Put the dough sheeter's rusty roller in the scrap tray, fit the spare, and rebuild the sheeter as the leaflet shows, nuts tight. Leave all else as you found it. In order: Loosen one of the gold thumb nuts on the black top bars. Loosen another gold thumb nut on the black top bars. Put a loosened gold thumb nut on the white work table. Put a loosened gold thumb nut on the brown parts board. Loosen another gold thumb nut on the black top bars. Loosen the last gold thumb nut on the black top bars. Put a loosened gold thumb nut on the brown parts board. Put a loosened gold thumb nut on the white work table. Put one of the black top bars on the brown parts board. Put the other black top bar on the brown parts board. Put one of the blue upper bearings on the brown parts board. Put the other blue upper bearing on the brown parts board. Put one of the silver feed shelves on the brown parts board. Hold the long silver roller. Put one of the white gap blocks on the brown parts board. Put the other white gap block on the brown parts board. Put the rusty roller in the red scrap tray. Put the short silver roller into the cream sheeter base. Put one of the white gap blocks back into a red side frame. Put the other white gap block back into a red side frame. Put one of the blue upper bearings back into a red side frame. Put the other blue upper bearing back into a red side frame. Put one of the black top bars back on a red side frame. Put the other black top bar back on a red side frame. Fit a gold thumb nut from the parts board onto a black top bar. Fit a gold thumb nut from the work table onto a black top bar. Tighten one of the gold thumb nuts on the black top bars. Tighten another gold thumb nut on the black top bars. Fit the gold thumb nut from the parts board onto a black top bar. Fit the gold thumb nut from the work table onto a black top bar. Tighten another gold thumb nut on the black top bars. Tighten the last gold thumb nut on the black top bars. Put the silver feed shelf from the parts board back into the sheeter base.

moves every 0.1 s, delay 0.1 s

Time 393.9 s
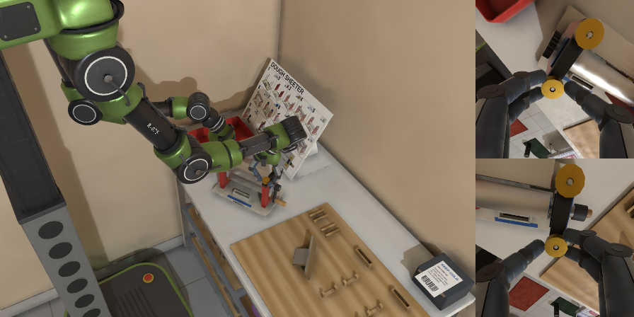C544 R524768506500600500596500472021t500480645i512518647m488517647e468697456 L488767529501600500599499489021t500519646i512482647m488481647e384706527

Rt500508498i500495498m500493498 Lt500490496i500508497m500507497
R499499500500503500500t500509497i500494498m500492497 L499499499500503500500t500488496i500510497m500509497
R500499500500519500500 L498499499500520501500t500487495i500511496m500510497
R500499500500539500500t500510497i500493498m500491497 L498499499500539501500
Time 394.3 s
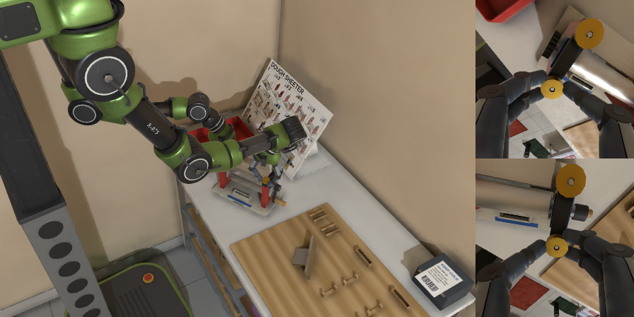C544 R524768506500600500596500471018t500483645i512518646m488517646e468697456 L488768529500600500599500488017t500517645i512483646m488481646e384706527

R500499500500556499500 L498499499500556500500
R500499500500566499500t500512496i500493498m500490497 L498499499500566500500
R500499500500571500500t500514494i500492497m500489496 L498499499499571499500
R500499500501573500500 L498499499499574499500
